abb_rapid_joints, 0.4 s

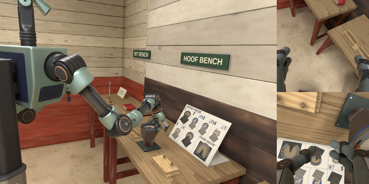R joints 19 29 86 18 -82 -73, 596 -460 185, 40 -18 -90, 34 94 -4, 26, tips 0 -22 146, 12 22 147, -12 21 147. L joints 5 0 126 0 -89 111, 543 234 281, 67 -1 -75, 27 -93 25, 126, tips 0 75 145, 12 -74 147, -12 -74 147. Torso joints 840. Base. Camera -456 -837 675, 86 46 -22, 48 -88 4
T_ROB_R: MoveAbsJ [19.4,28.9,86.3,18.5,-81.9,-73.0], vmax, fine, tool0;
T_ROB_R: g_MoveTo 26.1;
T_ROB_R: Set_thumb [0.0,-21.9,145.8];
T_ROB_R: Set_index [11.5,21.8,146.8];
T_ROB_R: Set_middle [-11.5,20.9,146.6];
T_ROB_L: MoveAbsJ [5.0,-0.3,125.8,0.1,-88.8,111.4], vmax, fine, tool0;
T_ROB_L: g_MoveTo 126.1;
T_ROB_L: Set_thumb [0.0,74.9,145.4];
T_ROB_L: Set_index [11.5,-74.1,146.6];
T_ROB_L: Set_middle [-11.5,-73.9,146.7];
Set_torso [839.8];
Set_base [0.0,0.0,0.0];

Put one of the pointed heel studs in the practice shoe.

T_ROB_R: MoveAbsJ [26.6,31.1,63.1,26.9,-87.8,-117.8], vmax, fine, tool0;
T_ROB_R: g_MoveTo 25.8;
T_ROB_R: Set_thumb [0.0,-22.0,145.8];
T_ROB_R: Set_index [11.5,20.9,146.4];
T_ROB_R: Set_middle [-11.5,21.0,146.5];
T_ROB_L: MoveAbsJ [5.0,-0.4,125.7,0.0,-88.8,111.4], vmax, fine, tool0;
T_ROB_L: g_MoveTo 125.9;
T_ROB_L: Set_thumb [0.0,74.5,145.9];
T_ROB_L: Set_index [11.5,-73.3,146.4];
T_ROB_L: Set_middle [-11.5,-73.2,146.9];
Set_base [0.1,-0.1,0.0];
